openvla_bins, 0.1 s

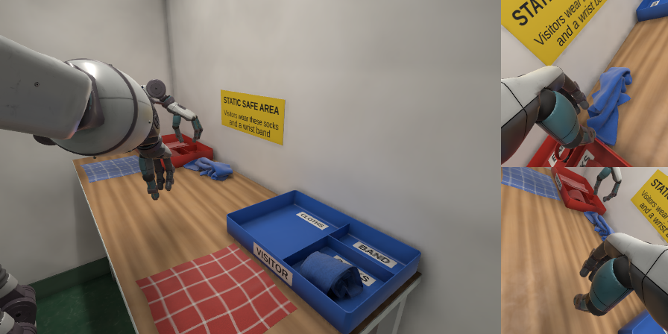R -266 63 792, 0 93 36, 7 -36 93, 37, tips 22 29 153, 30 86 154, 6 88 154. L -291 -132 1261, 2 93 36, -100 4 -4, 39, tips 21 -29 153, 30 -88 155, 6 -88 154. Base. Camera 477, 1 -93 -36

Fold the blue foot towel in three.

128 130 125 128 128 128 82 128 128 128 128 128 128 128 128 128 128 131 129 128 121 124 83 128 128 128 128 128 128 128 128 128 128 128 128
